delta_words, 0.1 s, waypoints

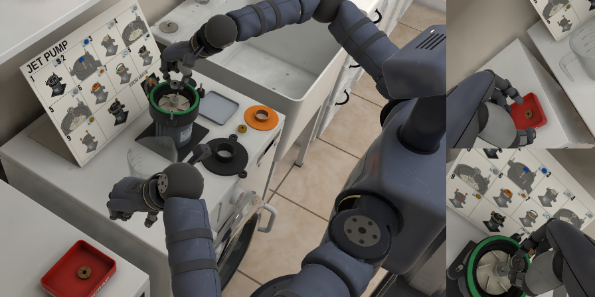R -33 854 962, 0 100 0, -87 0 49, 10, tips 15 29 124, 15 63 125, 7 45 63, -10 42 56, -22 41 51. L -83 842 550, 0 100 0, 87 0 -49, 25, tips 14 -19 125, 15 -74 125, 7 -43 74, -10 -40 66, -22 -39 60. Base. Camera 1059, 8 75 66, 99 -11 0

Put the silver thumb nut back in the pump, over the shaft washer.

R down 6 close 10t501516495i502485495m500500500r500500500l501499501 L up 1 open 1t500500500m500500500r500500500l500500500 B500500500
